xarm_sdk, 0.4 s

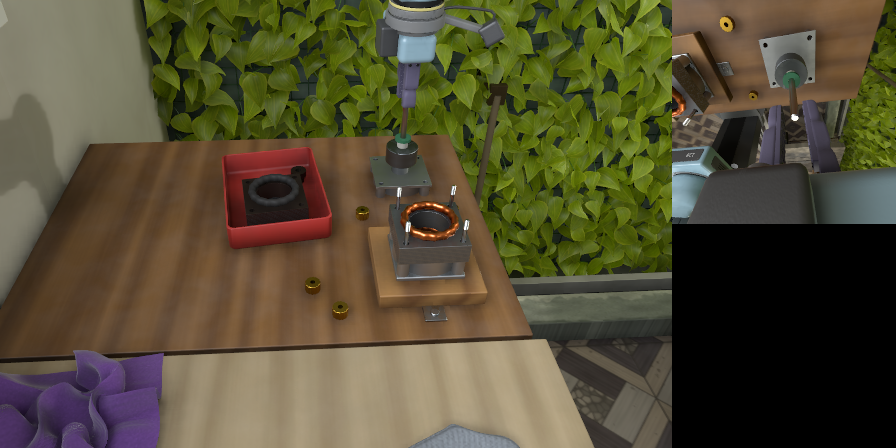R 485 -434 141, 0 0 -100, 8 -100 0, 17. Camera 618 214 463, -5 -77 -63, -100 6 1
arm.set_servo_cartesian([484.5, -434.4, 140.6, 180.0, 0.1, 4.6])
arm.set_gripper_position(203)

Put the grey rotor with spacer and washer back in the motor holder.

arm.set_servo_cartesian([484.0, -435.2, 111.2, 179.9, 0.1, 4.5])
